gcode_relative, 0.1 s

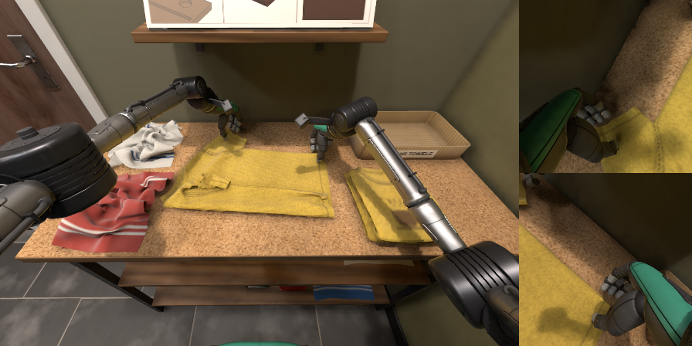R 639 -174 821, -1 0 -100, 100 4 -1, 38, tips 15 20 125, 21 73 125, 4 74 125, -13 74 122, -28 76 109. L 739 94 821, 2 -1 -100, -81 58 -2, 38, tips 14 -20 125, 21 -73 125, 4 -73 125, -13 -74 121, -27 -76 109. Base. Head 0 38. Camera 158 0 1256, 68 0 -74, 0 -100 0

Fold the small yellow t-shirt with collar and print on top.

T1 G91 G1 X0.3 Y0.2 Z-2.7 A0.0 B0.0 C0.0 S37.7
T2 G91 G1 X-0.1 Y-0.3 Z-2.3 A0.0 B0.0 C0.0 S38.2
